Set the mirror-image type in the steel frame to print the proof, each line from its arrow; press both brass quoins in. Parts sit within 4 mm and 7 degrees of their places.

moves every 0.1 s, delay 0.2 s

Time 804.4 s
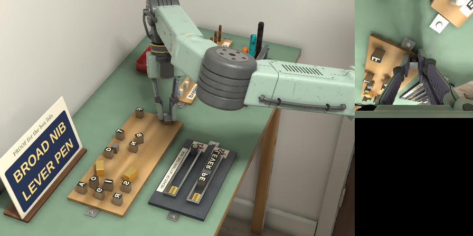C538 R502714526504595469599500513016e529644460

R500486500
R500477500
R500473500
R500479499502500500500
R500490499506500501500
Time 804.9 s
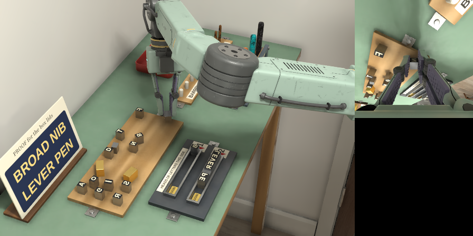C538 R502709526504595469599500512016e530642459

R500498498512500501500
R500501497518500502500
R499500496522500502500
R499500496523500502500
R499500496523500502500
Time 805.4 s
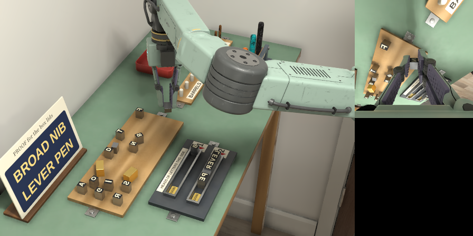C538 R502704525502599484599500512016e533641450

R500500496524499503500
R500499496524500503500
R500499496523500503500
R499500496523500503500
R500499497523500502500
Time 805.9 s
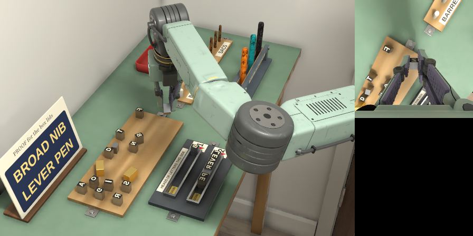C538 R502703523496597526599500513016e542654426

R500499496523500502500
R499499496523500503500
R499499496523500503500
R500498496523500503500
R500498496523500503500
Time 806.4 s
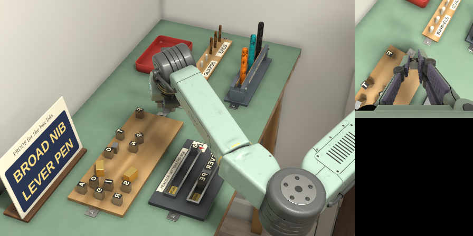C538 R502703521492578562599500513016e556676410

R500498496523500503500
R499499496520500502500
R500499497515500502500
R500506498508500501500
R500516500
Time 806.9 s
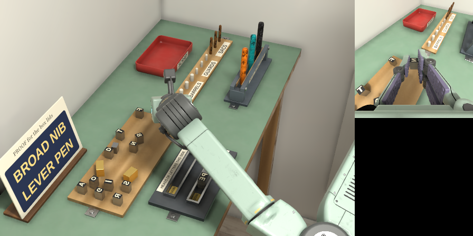C538 R501702519488547587599500513016e572703407

R500521500
R500520500500500500500
R500513500
hold
R500501500
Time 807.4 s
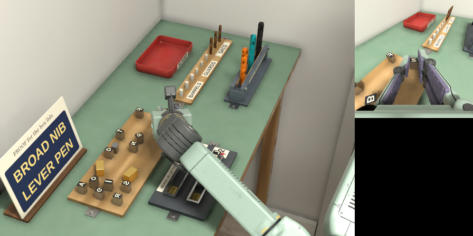C538 R501709518488540591599500513016e577712410

hold
hold
R500501500
hold
R500503500
R500503500
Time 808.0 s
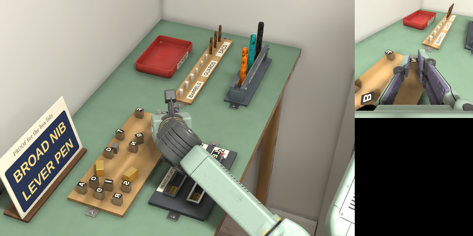C538 R501711518488541591599500513016e577712410

R500503500
hold
R500500500
hold
hold
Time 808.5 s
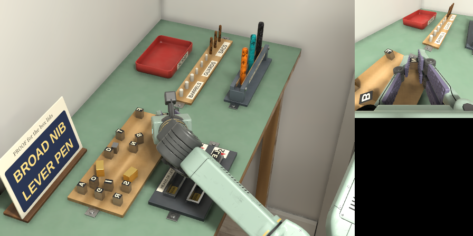C538 R501711518488540591599500513016e578713410

hold
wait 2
R500500500500500500510
R500500500500500500509
hold
hold
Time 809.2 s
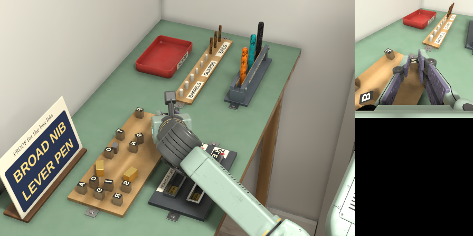C538 R501711518488541591599500513020e578713410

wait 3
R501494498
R501485494
R501477494
R500472497
R500478500498500499500
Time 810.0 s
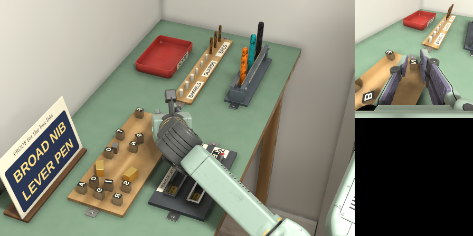C538 R502709517488541591599500514025e578712409

R500490500494500499500
R500500501488500499500
R500504502482500498500
R500504503478500497500
R500504503477500497500
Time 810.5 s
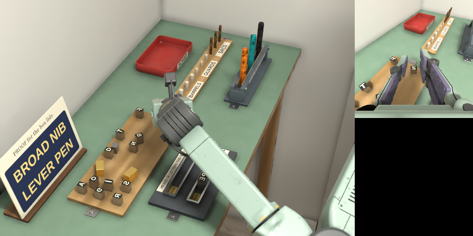C538 R502701517488548587599500513025e572701406

R499504502477500497500
R499504502477500497500
R500504502476500497500
R500504502476500497500
R500504502476500497500
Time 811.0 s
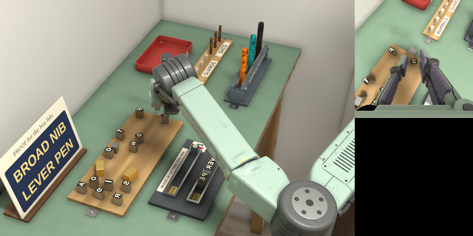C538 R501703518492579561599500513025e558675409

R500503502476500497500
R500503502476500497500
R499503501477500497500
R499502501480500498500
R500501501485500498500
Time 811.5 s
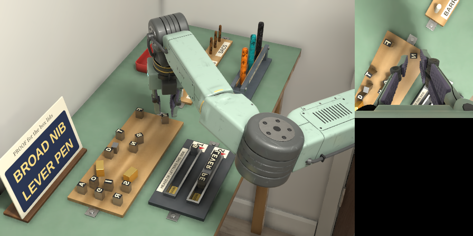C538 R501705519497597522599500513025e544652424

R500501501491500499500
hold
R500500500
hold
hold
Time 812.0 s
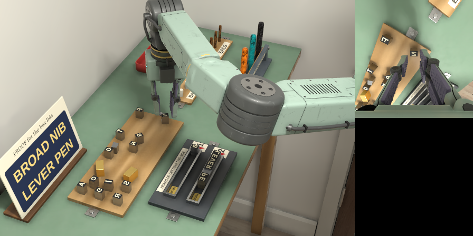C538 R501706519500600500599500513025e538644437

hold
R500504500500501500500
R500509500500502500500
R500513500
R500513500
R500509500
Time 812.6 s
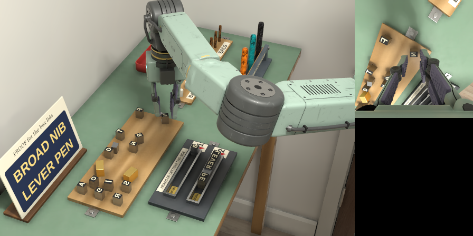C538 R501707519500600500599500512025e538645436

R500504501500500500488
hold
hold
hold
R500498500
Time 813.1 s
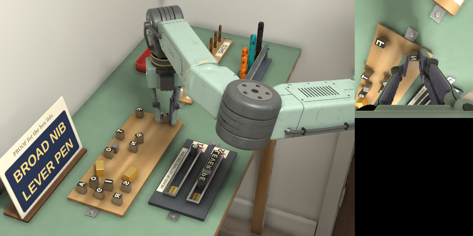C538 R501711520500600500599500511017e537647437

R500492500
R500486500
R500483499
R500483498
R502486490500502500500
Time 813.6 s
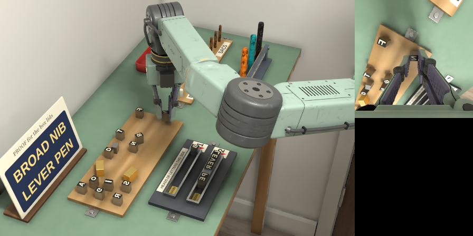C538 R501708520500600500599500511016e537645437

R506492479500505501500
R512497461500510502500
R517498448500513502500
R518500441500514502500
R518500440500515501500
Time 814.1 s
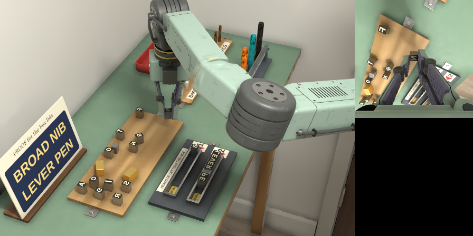C538 R505702508497600500600503501016e547643423

R519501440500515501500
R519500440500515502500e551515457
R519500439500515502500
R518501442500514502500
R514503455500511501500
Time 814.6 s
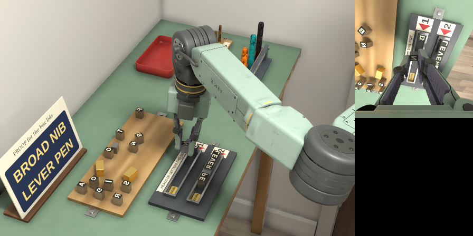C538 R514702480494600502597506478016e567648404

R510506470500507501500
R504511486499504500500
R501514496
R499510501
hold
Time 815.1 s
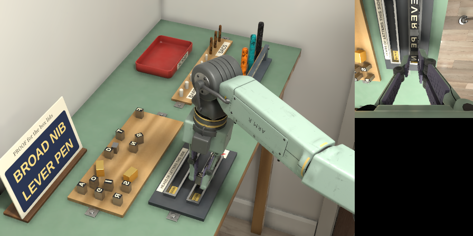C538 R520705460492600504592509462016e587655393

R500500501
hold
hold
R500502501
R501504502
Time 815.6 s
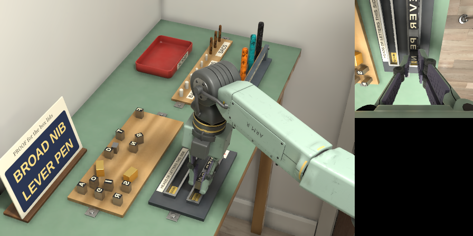C538 R520707461492600503592509461016e586655393

R501505503
R500505502
R500505501
R500505501
R500504501
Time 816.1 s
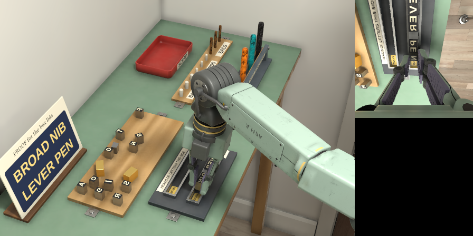C538 R520709461492600503592509461016e586656393

R501501502
hold
hold
R500500501501500500510
R500500501501500500507
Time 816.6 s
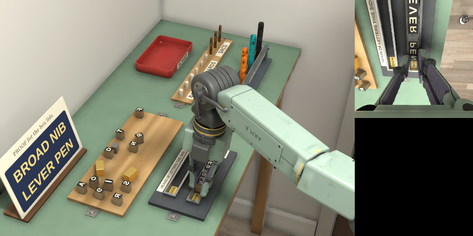C538 R520711462492600503592509462016e586657393

hold
hold
hold
R500495500
R500488500
R493484498
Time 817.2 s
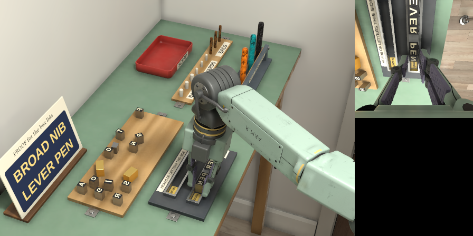C538 R520711462492600504592509462023e586657393

R484484496499500499500
R468490493499500498500
R454495490499500497500
R446500488499500497500
R444501488499500498500
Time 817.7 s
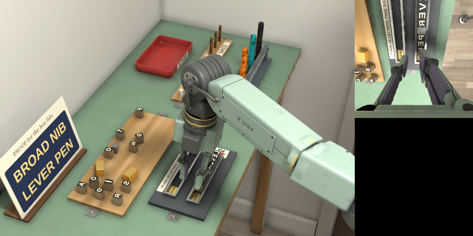C538 R514704461493600503592507461023e581653395

R444501488498500498500
R446501488498500498500
R455502489498500499500
R468505492499500499500
R483504495499500500500
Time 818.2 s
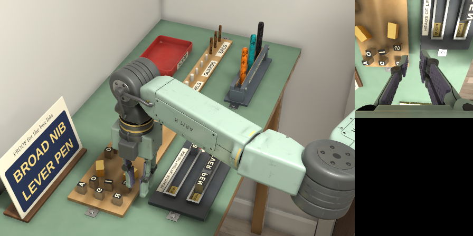C538 R486704455499600501592501461023e562652406

R494503499
hold
hold
R500505500
R500509500
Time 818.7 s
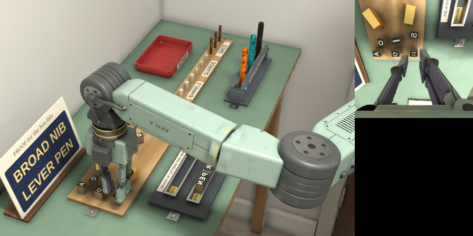C538 R477706452500600500592500461023e557653410

R500513500
R500513500
R500509500
hold
R500500500
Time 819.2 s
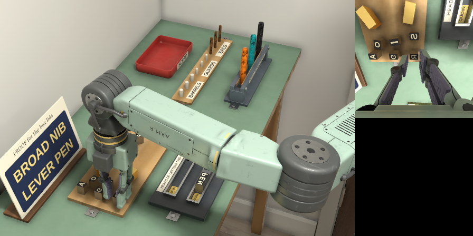C538 R477710452500600500592500461023e557655410

R500500500500500500490
hold
hold
hold
R500499500
R500492500
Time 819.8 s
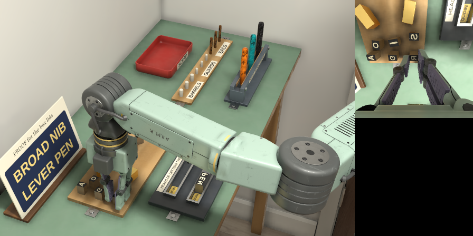C538 R477711452500600500592500461017e557656410

R500485500
R500482500
R501483501
R506488505
R514491512500500501500
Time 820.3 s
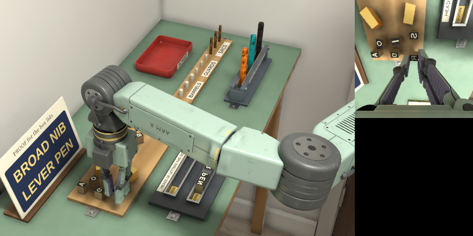C538 R477705452500600500592500461016e557652410

R526496521501500502500
R535498529
R539500533501500501500e512503490
R540500534501500502500
R540500534502500502500
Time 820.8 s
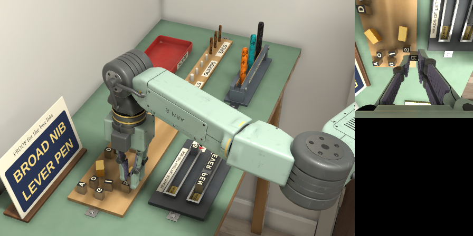C538 R487702460497600501592503461016e561651407

R541500534502500501500
R540500534502500501500
R539501533501500501500
R531503526501500501500
R521506518501500501500
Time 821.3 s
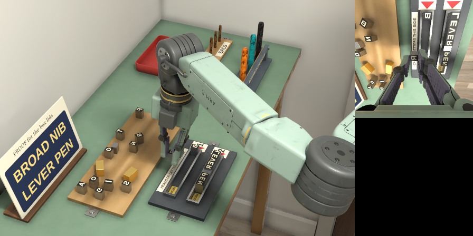C538 R509702480493600503592507462016e565650404

R510511510
R503514505
R500510502
hold
hold
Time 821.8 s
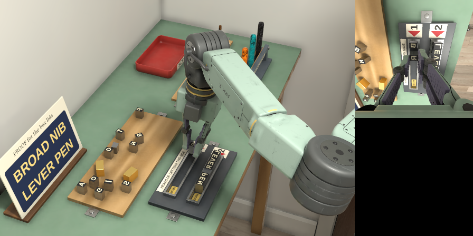C538 R517706486492600503592509462016e564651405

hold
R500501500
R500503501
R500505502
R500505502
R500505501
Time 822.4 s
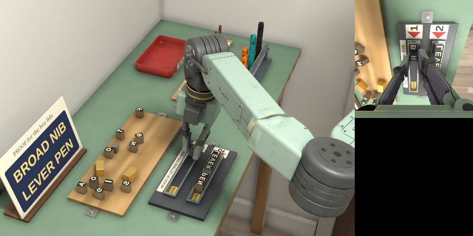C538 R517708487492600503592509462016e564652405

R500505501
R500504501
R501502502
hold
hold
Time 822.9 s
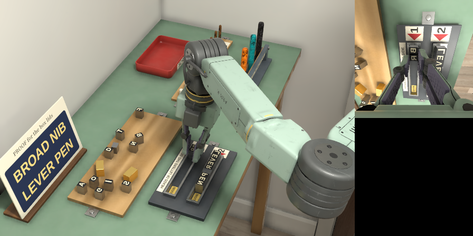C538 R517711488492600503592509462016e563653405

R500500501
hold
hold
R500500500501500500510
R500500500501500500507
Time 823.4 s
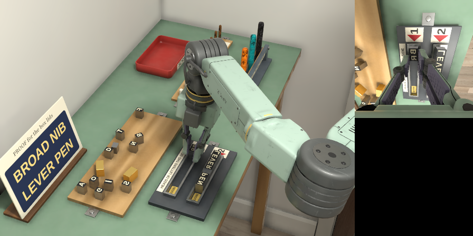C538 R517711488492600503592509462016e563653405

hold
hold
R500496500
R500490500
R496485498499500500497
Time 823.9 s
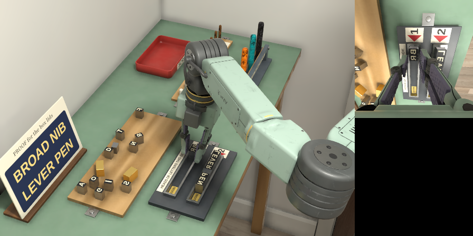C538 R517711488492600504592509462023e563653405

R488484495
R474487490499500499500
R459494485500499498500
R449499481499499497500
R447501481499499498500
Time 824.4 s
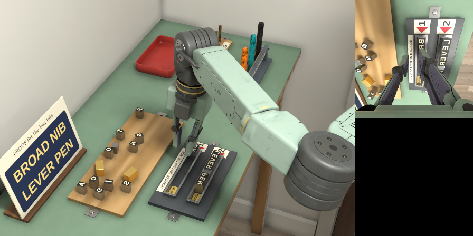C538 R510704485493600503592508462020e562650406

R447500480499499498500
R446500479499499498500
R446501479499499498500
R445501480498499499500
R453502482498499499500
